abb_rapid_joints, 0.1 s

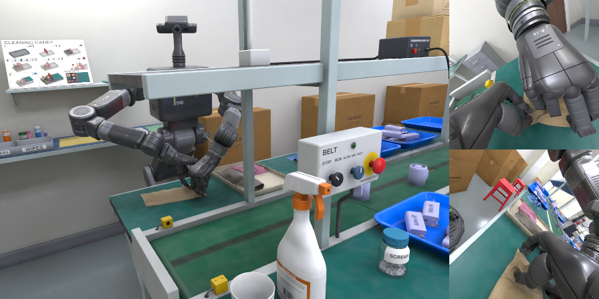R joints 65 56 -81 98 111 -43 -70, 452 -166 23, 15 17 -97, 2 98 17, 39, tips 15 20 124, 24 74 126, 6 74 126, -10 40 66, -21 39 59. L joints 76 -19 -77 21 100 -60 -56, 540 -184 21, -10 -1 -99, -9 100 0, 0, tips 16 -31 124, 23 -45 124, 7 -45 124, -10 -43 56, -22 -42 51. Torso joints 245. Base. Camera 1482 -620 461, -83 49 -27, 51 86 -5
T_ROB_R: MoveAbsJ [64.6,56.5,-80.8,98.3,111.5,-43.1,-69.9], vmax, fine, tool0;
T_ROB_R: g_MoveTo 39.1;
T_ROB_R: Set_thumb [15.1,19.7,124.5];
T_ROB_R: Set_index [23.9,73.8,125.7];
T_ROB_R: Set_middle [6.2,73.8,125.6];
T_ROB_R: Set_ring [-9.9,40.4,66.1];
T_ROB_R: Set_little [-21.3,38.9,59.2];
T_ROB_L: MoveAbsJ [75.8,-18.7,-77.4,20.5,100.4,-59.7,-55.7], vmax, fine, tool0;
T_ROB_L: g_MoveTo 0.0;
T_ROB_L: Set_thumb [15.7,-30.6,123.8];
T_ROB_L: Set_index [23.4,-45.0,123.9];
T_ROB_L: Set_middle [7.1,-44.8,124.3];
T_ROB_L: Set_ring [-10.0,-43.0,55.9];
T_ROB_L: Set_little [-21.8,-41.6,51.0];
Set_torso [245.2];
Set_base [0.0,0.0,0.0];

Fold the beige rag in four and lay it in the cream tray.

T_ROB_R: MoveAbsJ [65.6,56.1,-82.0,98.5,109.2,-42.9,-66.6], vmax, fine, tool0;
T_ROB_R: g_MoveTo 39.7;
T_ROB_R: Set_thumb [15.0,19.4,124.0];
T_ROB_R: Set_index [24.0,73.5,126.0];
T_ROB_R: Set_ring [-10.0,40.4,66.2];
T_ROB_R: Set_little [-20.7,39.7,59.0];
T_ROB_L: Set_thumb [16.6,-47.3,118.6];
T_ROB_L: Set_index [20.9,-38.9,121.6];
T_ROB_L: Set_middle [5.3,-38.4,120.6];
T_ROB_L: Set_ring [-10.1,-43.2,55.7];
T_ROB_L: Set_little [-21.4,-41.5,51.0];
